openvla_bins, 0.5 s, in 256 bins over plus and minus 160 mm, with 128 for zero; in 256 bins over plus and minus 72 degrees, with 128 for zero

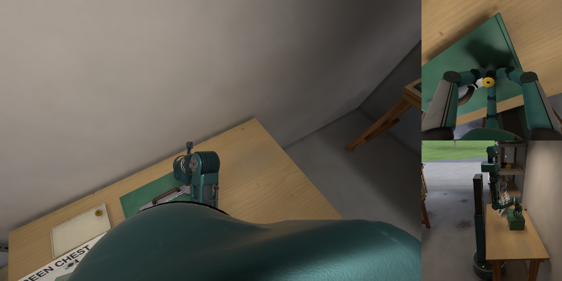R -76 158 735, 0 55 84, 86 43 -28, 29, tips 0 -21 151, 16 9 150, -24 14 153. Base. Head -26 57. Camera 876, 0 -54 -84

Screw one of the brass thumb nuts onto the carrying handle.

138 145 117 128 128 128 39 128 126 128 129 129 128 128 128 128 128 128 128 128 128
